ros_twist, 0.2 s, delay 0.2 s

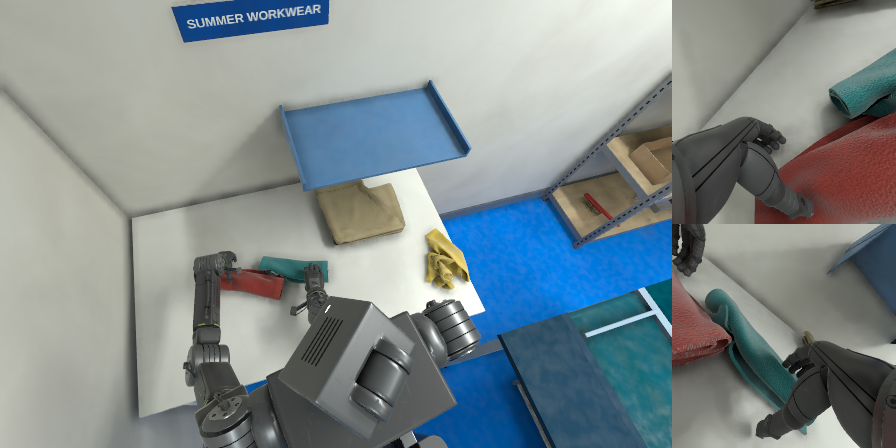R 430 -59 32, 31 -5 -95, 91 -28 31, 71, tips 12 -3 105, 18 81 105, 4 81 105, -11 81 102, -23 81 89. L 575 174 31, -21 2 -98, -91 36 20, 73, tips 13 5 104, 18 -81 106, 3 -81 105, -10 -81 102, -23 -80 90. Base. Camera 57 79 1214, 40 -24 -88, -41 -91 6

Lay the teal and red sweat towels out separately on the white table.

right_twist: {linear: {x: -0.011, y: 0.008, z: -0.002}, angular: {x: 0.09, y: 0.18, z: -0.01}}
right_gripper: {position: 0.071}
right_thumb: {thumb_x: 0.000, thumb_y: 0.000, thumb_z: 0.000}
right_index: {index_x: 0.000, index_y: 0.000, index_z: 0.000}
right_middle: {middle_x: 0.000, middle_y: 0.000, middle_z: 0.000}
right_ring: {ring_x: 0.000, ring_y: 0.000, ring_z: 0.000}
right_little: {little_x: 0.000, little_y: 0.000, little_z: 0.000}
left_twist: {linear: {x: 0.015, y: -0.011, z: 0.001}, angular: {x: -0.03, y: -0.11, z: -0.04}}
left_gripper: {position: 0.070}
left_thumb: {thumb_x: 0.000, thumb_y: 0.000, thumb_z: 0.000}
left_index: {index_x: 0.000, index_y: 0.000, index_z: 0.000}
left_middle: {middle_x: 0.000, middle_y: 0.000, middle_z: 0.000}
left_ring: {ring_x: 0.000, ring_y: 0.000, ring_z: 0.000}
left_little: {little_x: 0.000, little_y: 0.000, little_z: 0.000}
cmd_vel: {linear: {x: 0.000, y: 0.000}, angular: {z: 0.00}}
